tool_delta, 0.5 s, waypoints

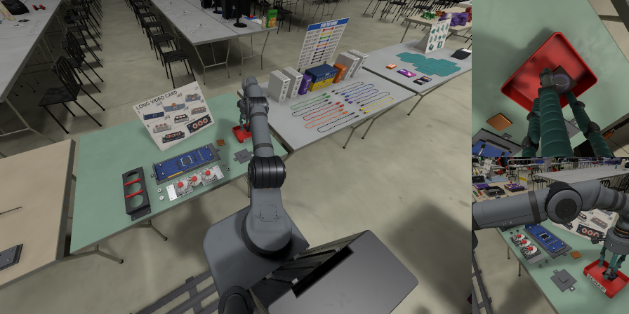R 72 736 786, -1 100 0, 91 1 41, 58. Base. Camera 800, 0 81 59, 100 0 0

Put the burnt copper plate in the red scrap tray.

R498496542500500499490
